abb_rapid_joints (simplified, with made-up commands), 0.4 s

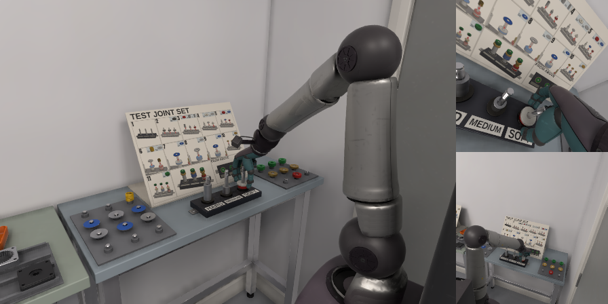R joints -2 10 -28 114 22 21 -22, 493 -165 32, 0 1 -100, 94 -35 0, 49, tips 15 15 125, 24 78 125, 6 78 125, -10 40 60, -22 39 54. Torso joints 486. Base. Camera -28 547 428, 61 -73 -32, -76 -64 3
MoveAbsJ [-1.6,10.4,-27.9,113.8,21.6,21.1,-21.7], v10, fine, tool0;
g_MoveTo 48.7;
Set_thumb [14.5,14.7,124.5];
Set_index [23.5,78.3,125.4];
Set_middle [6.3,78.5,125.2];
Set_ring [-10.0,39.8,59.6];
Set_little [-21.8,39.4,53.6];
Set_torso [486.4];
Set_base [0.0,0.0,0.0];

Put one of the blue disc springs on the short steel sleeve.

MoveAbsJ [-2.2,10.1,-28.4,113.6,20.7,21.6,-20.8], v10, fine, tool0;
g_MoveTo 48.9;
Set_thumb [14.6,14.9,124.5];
Set_index [23.5,78.7,125.4];
Set_middle [6.2,78.8,125.2];
Set_ring [-10.0,40.4,63.4];
Set_little [-21.0,38.8,58.6];
